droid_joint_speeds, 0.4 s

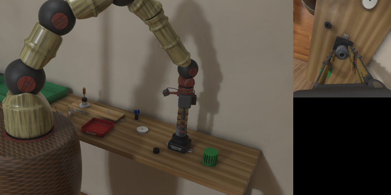R joints 20 30 26 86 0 37 29, 610 -212 92, 0 -1 -100, 75 66 0, 43. Torso joints 260. Camera -360 -995 792, 63 66 -41, 74 -67 5

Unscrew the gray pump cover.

[0.00, 0.00, 0.01, -0.01, 0.00, 0.00, -2.07, 0.77, 0.000]
